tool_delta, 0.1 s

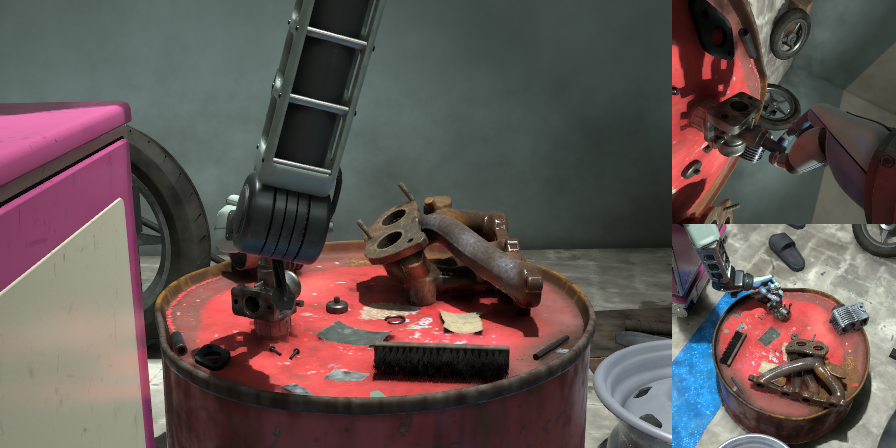R -93 280 998, 35 35 87, -93 1 37, 4, tips 14 28 104, 13 51 105, 6 38 53, -9 36 47, -18 35 43. Camera 678, -1 25 97, 100 3 0

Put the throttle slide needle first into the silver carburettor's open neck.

R502499499499498501496t501511497i502488496m500500500r500499499l501499501
